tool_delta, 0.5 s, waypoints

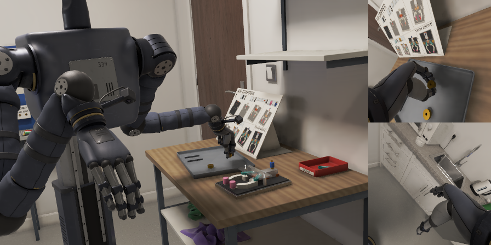R -138 261 634, 0 100 0, 60 0 -80, 96, tips 15 -12 123, 21 106 124, 4 106 125, -13 107 122, -28 104 102. L 148 469 1525, 0 100 0, -47 0 -88, 17, tips 15 -29 125, 24 -60 126, 7 -63 126, -10 -41 57, -22 -41 52. Base. Camera 524, -2 20 98, 100 9 0

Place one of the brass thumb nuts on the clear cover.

R500500500 L502502476500501502485t502486496i499507498m499507497r499498498l500499499 B500500500
